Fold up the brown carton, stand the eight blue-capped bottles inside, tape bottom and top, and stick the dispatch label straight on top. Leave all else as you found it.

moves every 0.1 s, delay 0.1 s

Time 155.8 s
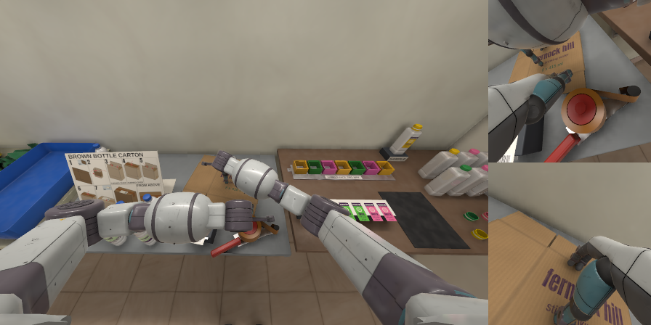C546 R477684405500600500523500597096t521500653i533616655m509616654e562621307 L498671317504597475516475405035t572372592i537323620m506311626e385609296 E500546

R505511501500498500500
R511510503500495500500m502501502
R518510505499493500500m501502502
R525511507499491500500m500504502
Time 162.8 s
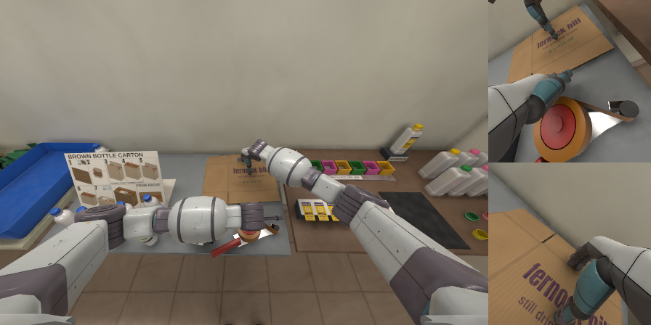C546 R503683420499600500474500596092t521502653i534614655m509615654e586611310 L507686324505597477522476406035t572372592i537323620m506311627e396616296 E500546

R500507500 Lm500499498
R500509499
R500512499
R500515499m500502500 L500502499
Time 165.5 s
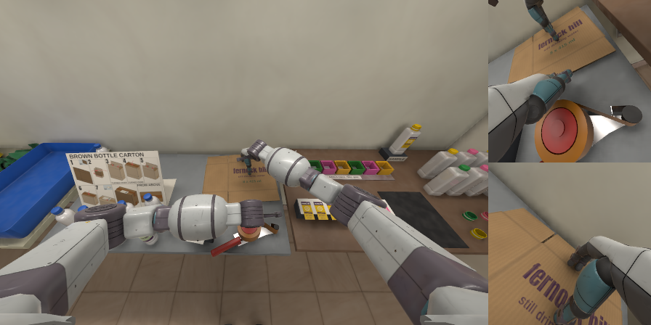C546 R503684422500600501474499597094t521501654i534615655m509615655e585612312 L507686328506597477523476406033t572372592i537323620m505316631e396616298 E500546

Rm501508501 L498498510m503488486
Rm501508501 L499495511m503487484
Rt503499500 L499492512
L499491512m505487484
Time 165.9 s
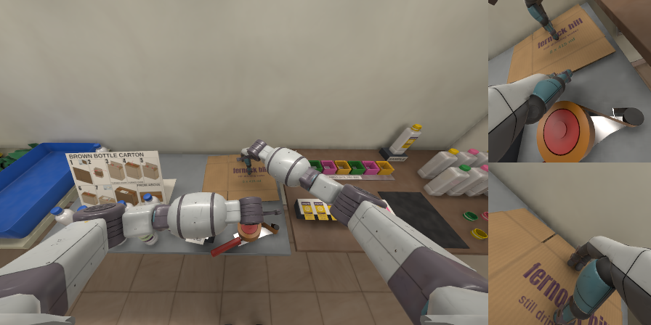C546 R503684422500600501474499597094t522502654i534615655m509616655e585612311 L507684328506596474523473406033t572372592i537323620m504315631e396616298 E500546

R501524498 L500490512m506487483
Rt502497499 L500490513m507485481
Rt501497499 L500490514m507485479
L500490514m508484478
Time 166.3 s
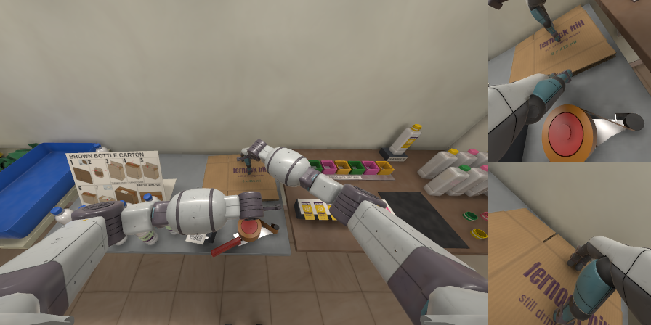C546 R503684422500600501474499597093t523502653i534615655m509616655e585612311 L506680329507596473524472407033t572372592i537323620m503316632e395615299 E500546

R500525497t500496500m502507501 L500490514m509484479
L500490514m510483478
Rt500495500 L500490515m511483477
Rt499494500m502506501 L500491515m511482476
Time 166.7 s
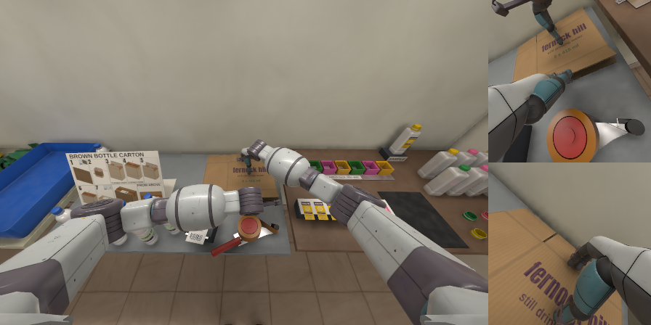C546 R503684423500600501475499597093t523503653i534615655m509617655e585612312 L506677331507596472525471407033t572372592i537323620m503315631e395613300 E500546

R501526498m502505501 L500492516m512484477
Rt499493500 L500493515m510488480
Rt499493499m502505501 L500493512m507491484
Rt498494499 L500494510m505492486
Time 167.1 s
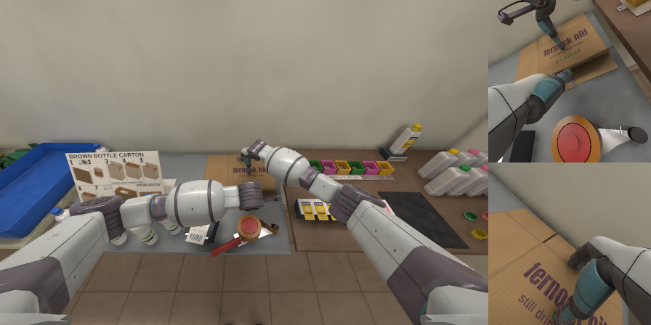C546 R503684423499600500475500597094t523501654i534615655m509616654e584612311 L506673334507596473524472407038t572372592i537323620m510304618e395612301 E500546

L501495509m504494488
R502525495t498494499 Lm503496492
Lm502495490
Rt498493499m503505501 Lm501495492
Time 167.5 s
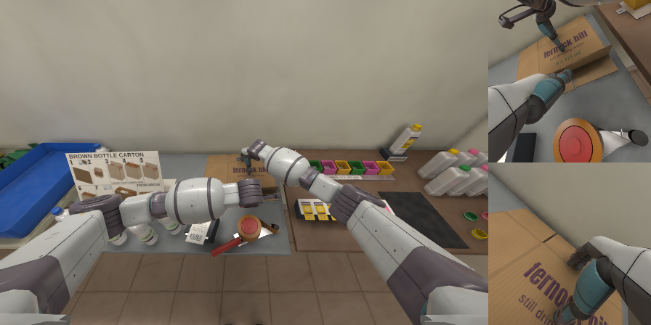C546 R503684422500600500475500597094t522502653i534615655m509617654e584612311 L506672335507596473523472407039t572372592i537323620m511303615e395611302 E500546

Lm500496493
Rt497492499 L500499506m500497496
L499499507m500498497
Rm502504501 L498499510m499498498
Rt496491499 L495499514503502501500m499498497
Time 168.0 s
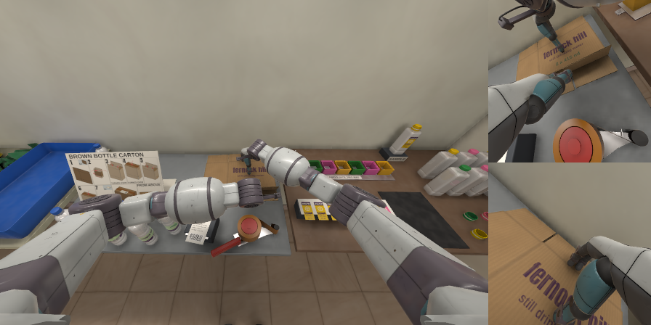C546 R503684423499600500475500597094t523502653i534615655m509617654e584612311 L506672335507596473522472407039t572372592i537323620m509304616e395611302 E500546

L492500521503503501500m499498498
L488501524502504501500m498498498
Rt496490498m502503502 L483503522502507501500m498499499
L479506517501510501500m497500499e478485497
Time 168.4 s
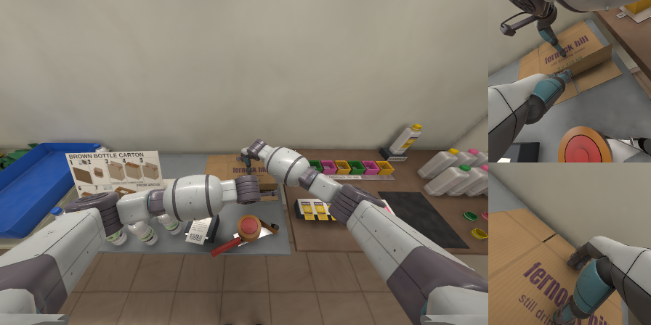C546 R502684423499600500475500597095t522501654i534615655m509617654e584612311 L503671341505597475519475405037t572372592i537323620m509307622e393608303 E500546

L474510511500514500500e473483494
L472512507499517500500m497497496
R501525496t497496499 L471514506498518500500m497496495
Rm502502502 L471513506498518500500
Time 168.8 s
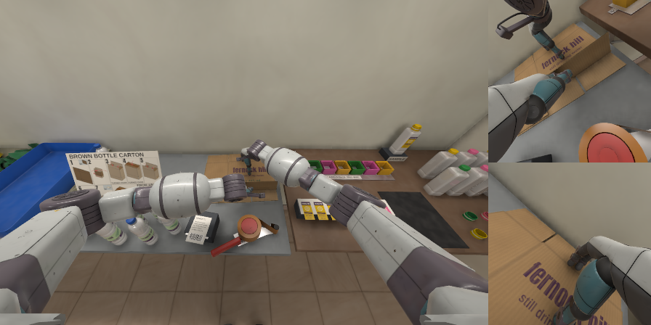C546 R503684423499600501475499597098t521497653i534615655m509617655e584612311 L493674344499597476499476403034t572372592i537323620m507313628e383602300 E500546

L471514506497518500500m497493492
Rt497497499 L472513505497517500500
Rt497498499m502502501 L473512505498515500500m496492491
L476511505499513500500e482486492
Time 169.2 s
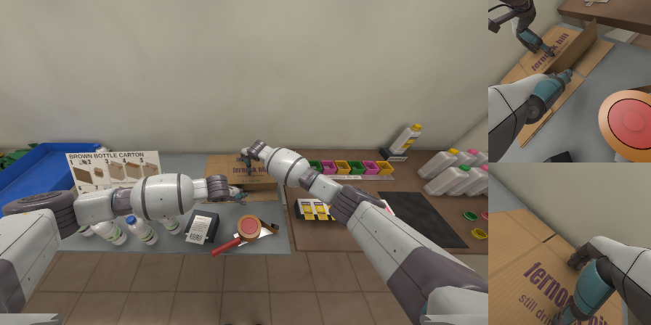C546 R502684423500600501475499597099t521497653i534615655m509617655e584612311 L482679343491597475472474408034t572372592i537323620m508313629e372597295 E500546

Rt498499500 L481511504499509500500m494493491e487489494
Rt498500500m502501501 L485511502499505500500
Rt498501500 L490511500500502500500m494495493
L493511498500500500500
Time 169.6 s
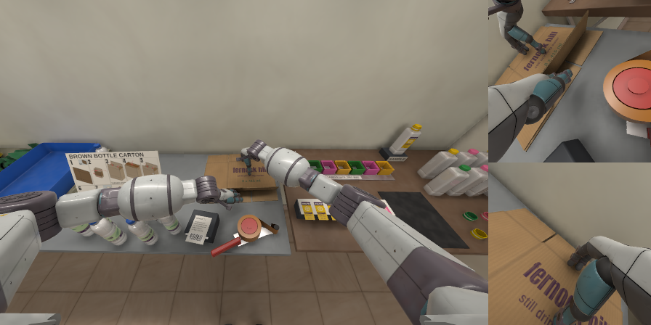C546 R503684423500600501475499597099t521497653i534615655m509617654e584612311 L474683342487596476457473414036t572372592i537323620m507308623e366592292 E500546

Rt498502501m502501502 L495511497
Rt498503501 L496510497m498498497
Rm502500502 L497509498m500499498
Rt498504500 L498508499m500501502
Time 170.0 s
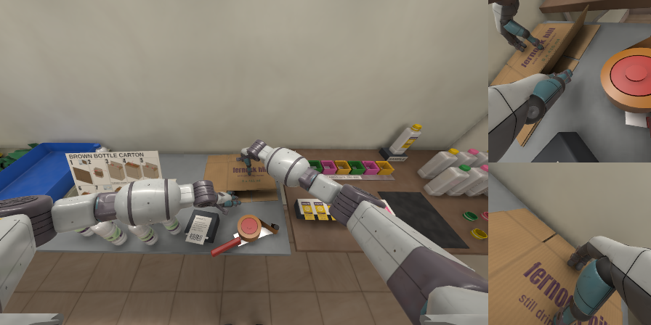C546 R503684423500600501475499597099t521497653i534615655m509617654e584612311 L471687340487596477457474414038t572372592i537323620m503304617e364593289 E500546

Li500499498m501503505
Rt498505500 Lm501504507
Rt498505501m502499502 Li501501500m502505507
Rt498506501 Li500502502m502508510
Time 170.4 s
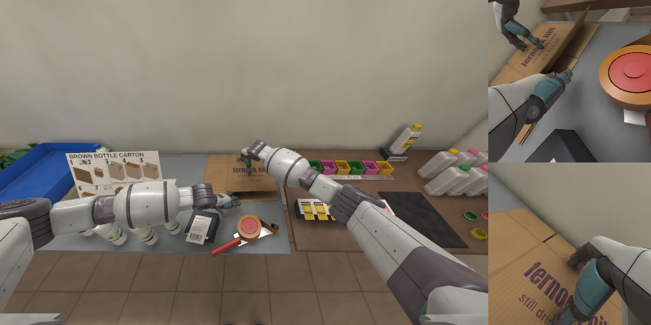C546 R503684423500600501475499597098t521498652i534615655m509617654e584612311 L471688340488597478457475413040t572372592i537321617m504302615e364594288 E500546

Lm502510513
Rt499506501m502498502 Lm502508511
Rt499507501 Lm502509511
L498506500m503511514
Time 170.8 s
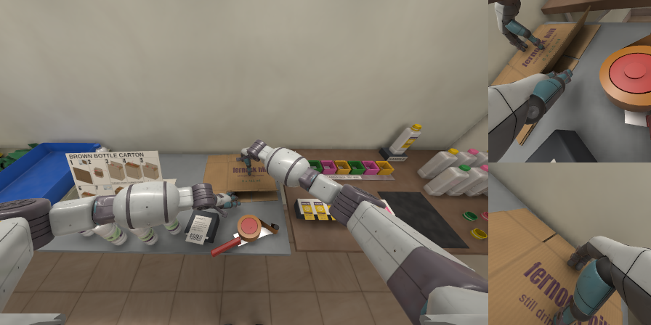C546 R502684423500600501475499597098t521498653i534615655m509617654e584612311 L471688340488597479457476413038t572372592i538323619m505304617e364594288 E500546

Rt499508501m502497502 L498507499m503512515
L498507498m503512514
Rt499509501 L498508498m503513516
L498508498m503514516
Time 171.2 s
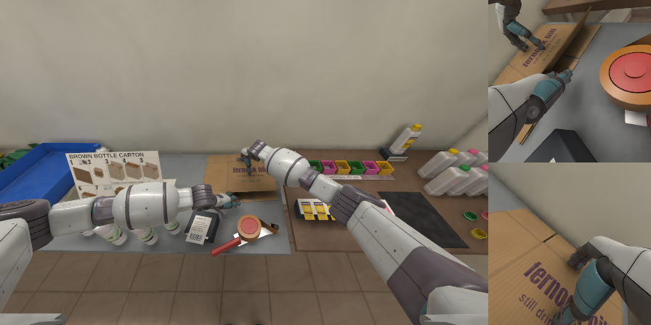C546 R502684423500600501475499597098t521498653i534615655m509617654e584612311 L471688340488597480457477413038t572372592i538323619m505304618e363594287 E500546

Rt499510501m502496502 Lm503515517
Lm503516519
Lm502517519
Rt499511502m502495502 Lm502518520
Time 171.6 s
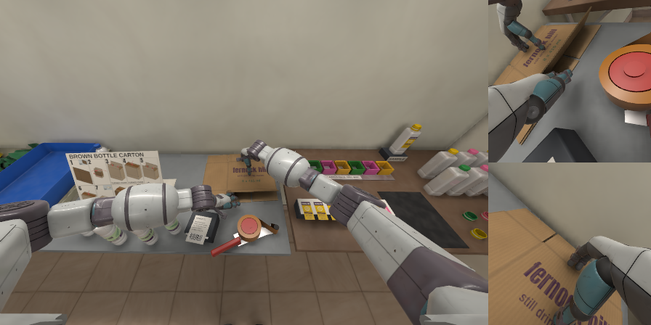C546 R502684423500600501475499597098t521498653i534615655m509617655e584612311 L471688340488597481457478412038t572372592i538323619m506305619e363595287 E500546

Rt499509502i500502500m502497502 Lm502519520
R501522497t499508502i500503500m502498502
R501519497 Lm503519520
R501513497m502498501 Lm503520520
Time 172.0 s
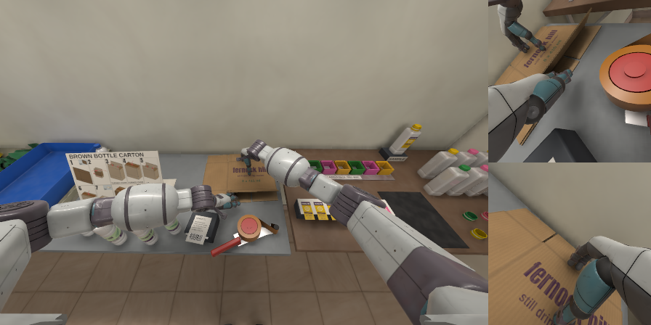C546 R503684422500600501475499597098t521499654i534617655m509618655e584612311 L471688340489598481457478412037t572372592i538323619m506307621e363595287 E500546

R501506497t498506500
R501495497499499501500t499501500m501499500 Lm502521520
R501485497499499502500t500501500i500497501m499497500 Lm502522520
R502476492501500505500t501509501i500491501m498493499 Lm501523520
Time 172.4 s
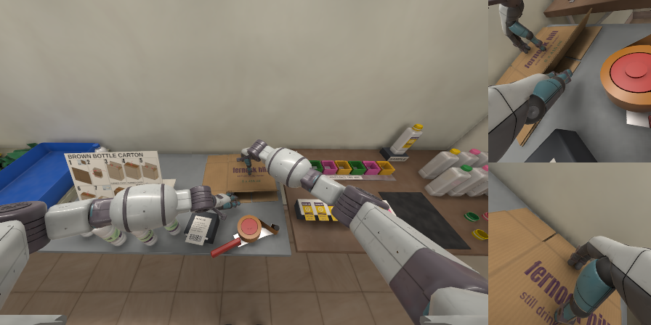C547 R503683419500600500474500597094t521504654i534618655m511618655e587612309 L471687339489598482457479412036t572372592i538323619m507309624e362594284 E500546

R503478483502502508500t501522500i499486501m499488499e526501486
R505487474503503512500t500495498i500501499m500500499e533509476 Lm500519516
R507490470503504515500t500490498i500503499m500501500 Lm500518516
R508493467504504516500t500491499i501501499m500499500 Lm499517515
